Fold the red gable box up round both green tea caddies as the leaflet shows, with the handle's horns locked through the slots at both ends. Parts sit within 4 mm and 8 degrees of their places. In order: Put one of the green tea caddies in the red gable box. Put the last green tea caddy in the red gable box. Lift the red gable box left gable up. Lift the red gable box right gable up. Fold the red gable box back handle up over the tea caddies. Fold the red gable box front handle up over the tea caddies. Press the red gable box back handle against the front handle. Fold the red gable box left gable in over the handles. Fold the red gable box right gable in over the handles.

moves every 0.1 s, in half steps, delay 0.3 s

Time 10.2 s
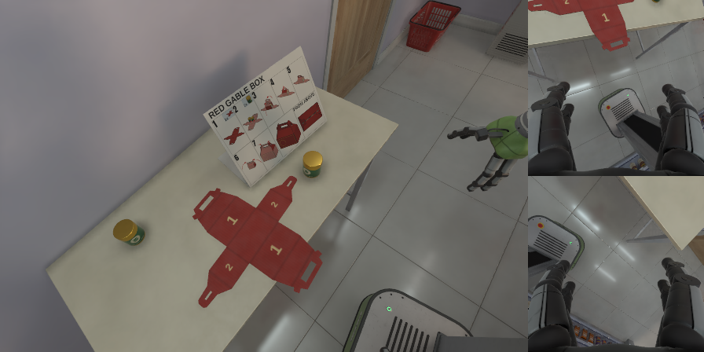C558 R618649343482597515495484599126t518426647i518574647m482574647r482426647e630616262 L524641229501586551585473545126t518574647i518426647m482426647r482574647e592622192

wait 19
B503499500
B510497499
B521495497
B531492495
B540489494
B548487494
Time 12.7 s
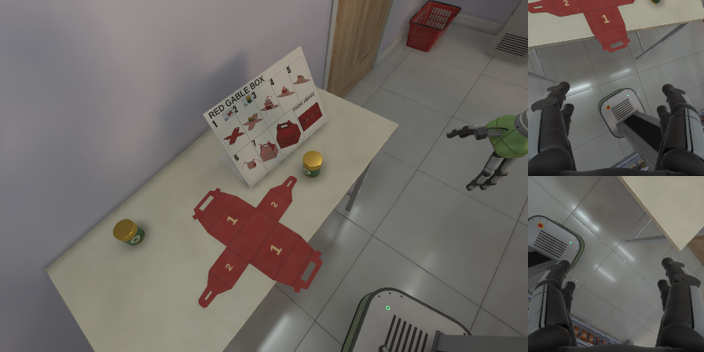C558 R617649345482597516496483598126t518426647i518574647m482574647r482426647e628616263 L523641230500586552585473545126t518574647i518426647m482426647r482574647e591622193

B555485493
L500500502 B559484492
B561484492
B561484492
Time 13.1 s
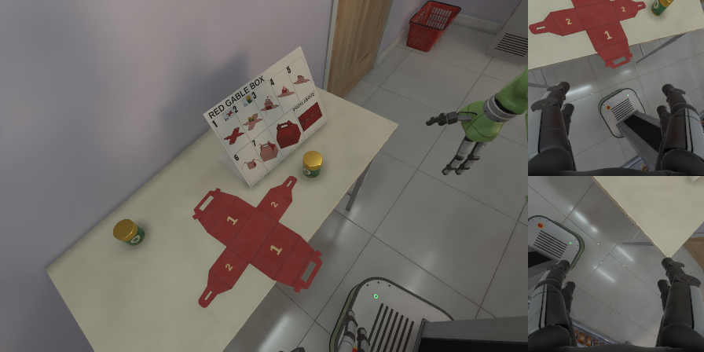C558 R607649356482597516497483599126t518426647i518574647m482574647r482426647e618616275 L512641243501586551586473543126t518574647i518426647m482426647r482574647e579622205

B559484492
B555485492
B550487493
R504498496 B544488494
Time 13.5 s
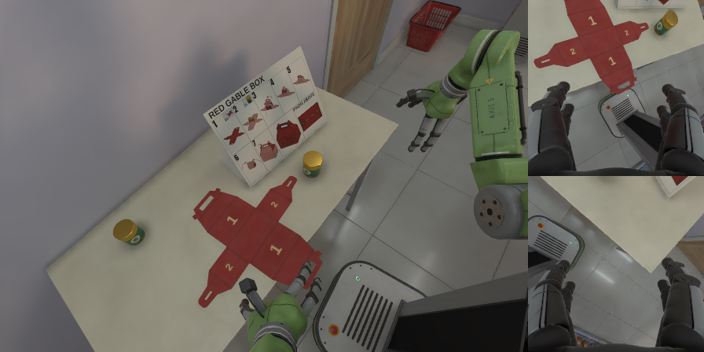C558 R590649378483597516500484599126t518426647i518574647m482574647r482426647e601616294 L492641268503586551587473541126t518574647i518426647m482426647r482574647e561622225

B535491496
B525493497
B515496498
hold
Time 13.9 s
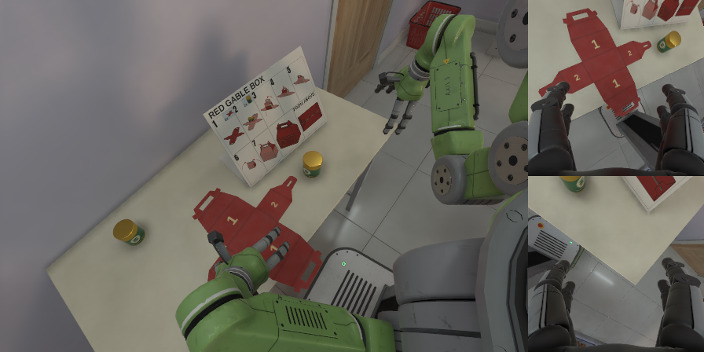C558 R579650394483597516501484599126t518426647i518574647m482574647r482426647e587616310 L478642286504586551588473539126t518574647i518426647m482426647r482574647e546622243

hold
hold
hold
hold
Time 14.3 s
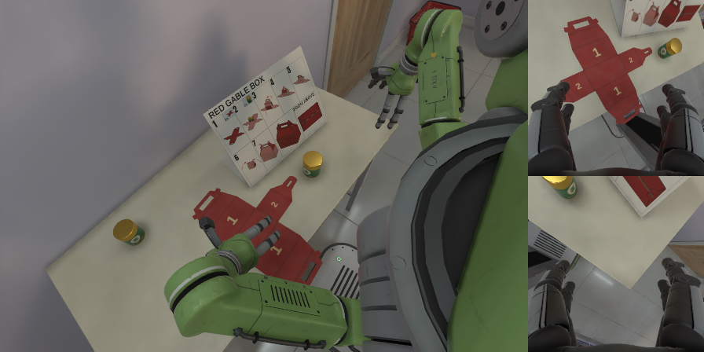C558 R576650399483597516502484599126t518426647i518574647m482574647r482426647e582616316 L475641291504586551588473539126t518574647i518426647m482426647r482574647e541622249

hold
hold
hold
hold
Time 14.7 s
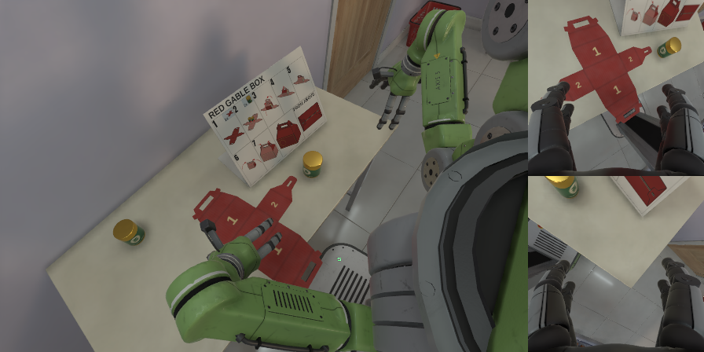C558 R576649398483597517502484599126t518426647i518574647m482574647r482426647e583616316 L475641290504586551588473539126t518574647i518426647m482426647r482574647e541622249

hold
R519500514507500493500t500504500i500496500m500496500r500504500 L487510491491504507500t500495500i500505500m500505500r500495500
R537502532511498485500t500510500i500490500m500490500r500510500 L469524483483508514500t500490500i500510500m500510500r500490500
R562504548519492472500t500512500i500489500m500489500r500511500 L453542470470510521500t500488500i500512500m500512500r500488500
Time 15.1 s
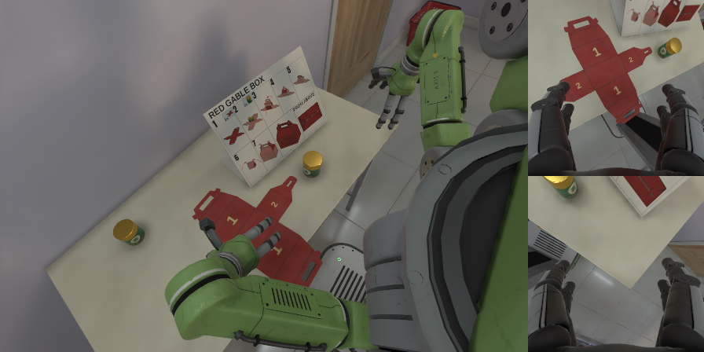C558 R576649398483597516502484599126t518426647i518574647m482574647r482426647e583616316 L475641290504586551588473539126t518574647i518426647m482426647r482574647e540622249

R583508556522488458500t500510500i500489500m500489500r500511500 L442554456462512525500t500490500i500511500m500511500r500489500
R607508560521482446500t500507500i500491500m500491500r500509500 L433560442453516528500t500493500i500504500m500504500r500496500
R621508559520480438500t500505500i500496500m500496500r500504500 L430562427447518529500t500495500i500504500m500504500r500496500
R627502556517476429500i500501500m500501500r500499500 L429558417443518531500t500500501i500501500m500501500r500499500
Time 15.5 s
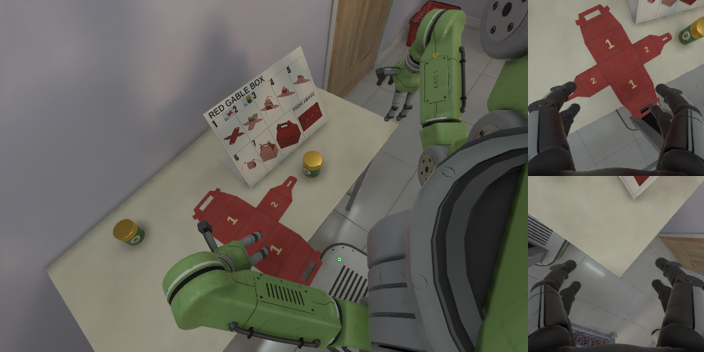C558 R586650406497597526495474596109t518437647i518563647m482563647r482437647e582618318 L468648285497593537592489537109t518563647i518437647m482437647r482563647e538623248

R628494552511472423500t500504501i500485501m500485501r500515501 L428550411439520531500t500496502i500517501m500517501r500483501
R618486547504470418500t500497500i500499500m500499500r500501500 L428540407435524528500t500502500i500501500m500501500r500499500
R604480544500468418500t500501500i500498500m500498500r500502500 L430530405433526526500t500499499i500502500m500502500r500498500
R586474542493466419500t500500499i500505499m500505499r500495499 L434518410432528524500t500483499i500521499m500521499r500479499
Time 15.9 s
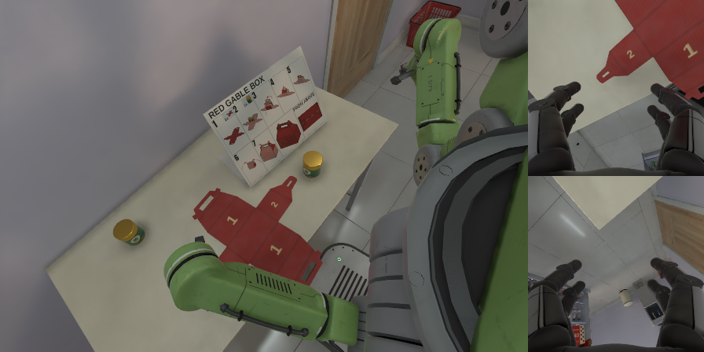C558 R612651419533586540467471590098t518444647i518558647m482558647r482442647e582621321 L452661269480598502596519523100t518558647i518442647m482442647r482558647e535625248

R571470541489464421500 L435508416430528522500t500499499i500498499m500498499r500502499
R552468543485462420500 L439496426430530518500t500503499
R534466545483462422500 L440484436430532516500
R514468547481460424500 L442474452431534512500
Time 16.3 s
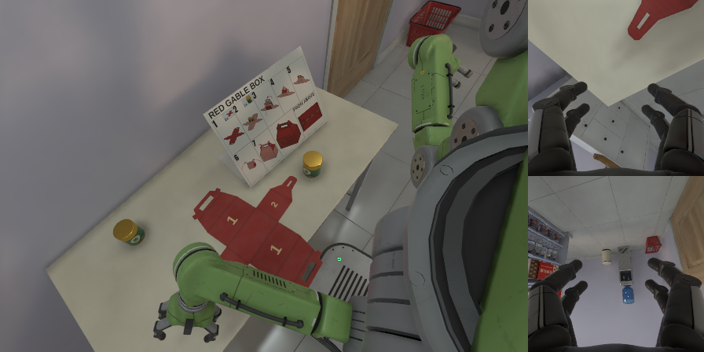C558 R633646428564559550438502578094t518444647i518554647m482554647r482446647e582624322 L437666249461585464592538490075t518548648i518457648m482457648r482543648e534628248

R497470550479458426500 L445470467431536510500
R479476550479458426500 L444464481431536508500
R465478551479456428500 L444462493431536506500
R447486551478454430500 L447460511432536502500
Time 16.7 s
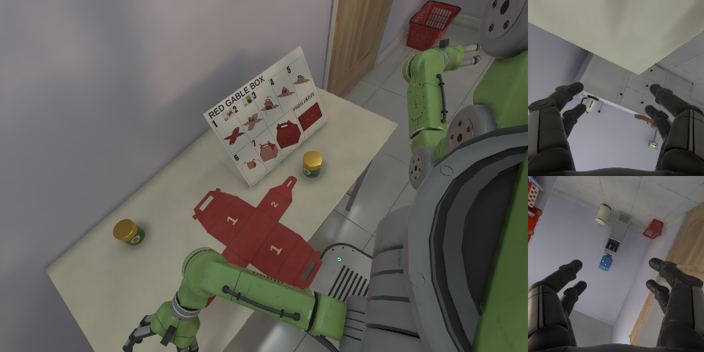C558 R639639439572528564432548556094t518444647i518555647m482555647r482445647e582626323 L424662236443556440582531452094t518556646i518445647m482445647r482555647e533629249

R433490550478452430500 L448460523432538500500
R419494547478450430500 L448460537432538500500
R408500542478450432500 L453466550432538498500
R396506535480448432500 L454468562434540498500
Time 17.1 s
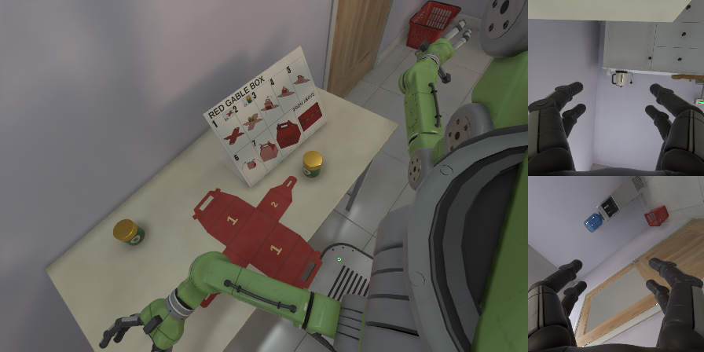C558 R631634450557506582454585526094t518444647i518555647m482555647r482445647e582627323 L412653236426524437565501424095t518556646i518445646m482445646r482555646e531630249

R387512528484444434500 L457474570434540496500
R378518517486442434500 L460478581434540494500
R373518506486440436500 L464484587432540494500
R370520492488438437500 L469490594432540492500
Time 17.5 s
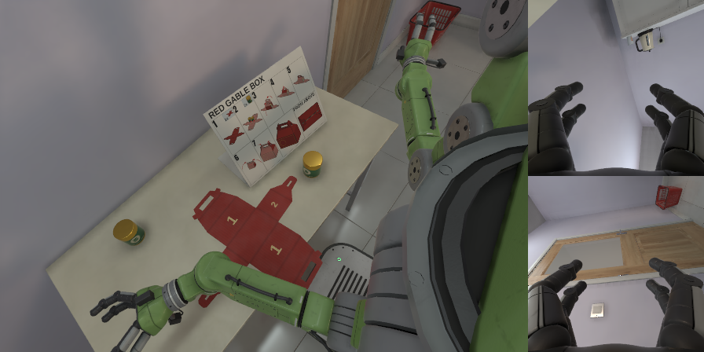C558 R610634459526498597496600503094t518444647i518555647m482555647r482445647e582628323 L401645248411499454542461418095t518556646i518445646m482445646r482555646e528631250

R369524480492436439500 L473496596434540492500
R369522466495434441500 L479500596436540492500
R372520454497432444500 L483506597434540492500
R377522440501430446500 L487512597434540492500
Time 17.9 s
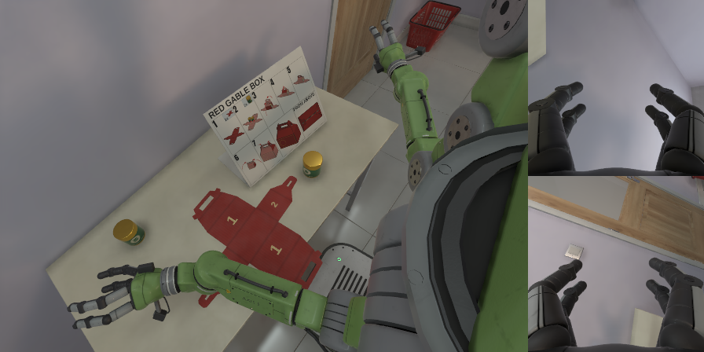C558 R582639460485505599541591502095t518444647i518555647m482555647r482445647e582628322 L393642268402489484518423439095t518556646i518445646m482445646r482555646e525631251

R384518429503428450500 L491516594435540490500
R395514420504428452500 L494516586435538490500
R406512413508426455500 L499518580437538490500
R418510404510424459500 L501520572436538492500
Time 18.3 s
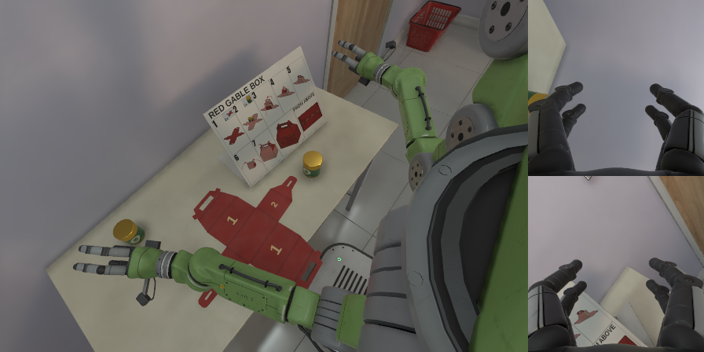C558 R555644450446520582567569527095t518444647i518555647m482555647r482445647e583628321 L389645289401495515501402478095t518556646i518445646m482445646r482555646e522631252

R429508397512422461500 L504520567434538492500
R442506392513420463500 L505520559435538490500
R454504391517420465500 L506518549435538490500
R468506393517418467500 L505518537432536492500
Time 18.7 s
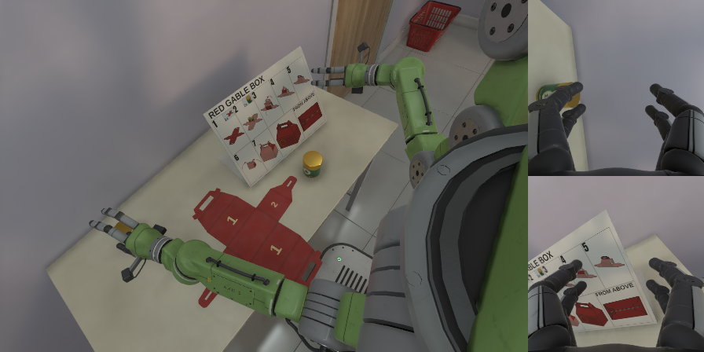C558 R535647430421537549562544565095t518444647i518555647m482555647r482445647e583627322 L389650307409514539496403525095t518556646i518445646m482445646r482555646e517624255

R482510396519418472500 L502518526432536492500
R495516403521416474500 L497518514432534492500
R504526408520416476500 L494518503432534492500
R513540421520418480500 L489522493432532494500
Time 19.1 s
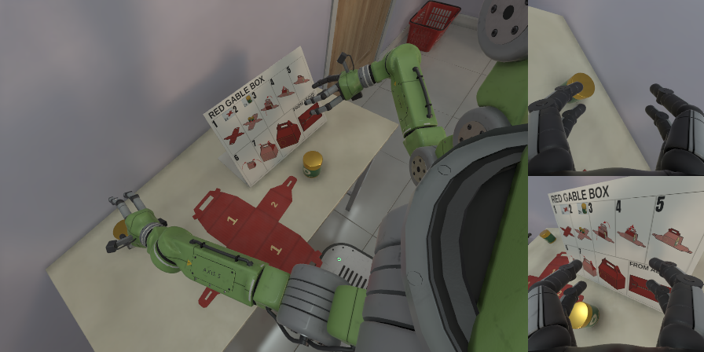C558 R526649407417555509524522594095t518444647i518555647m482555647r482445647e584626325 L390655317422541547503427568095t518556646i518445646m482445646r482555646e509612258

R520556434520422482500 L485530487434528494500
R523566450519430486500 L481538484442524495500
R521570464517442490500 L482544482452520498500
R518562478513458491500 L485544485464514499500
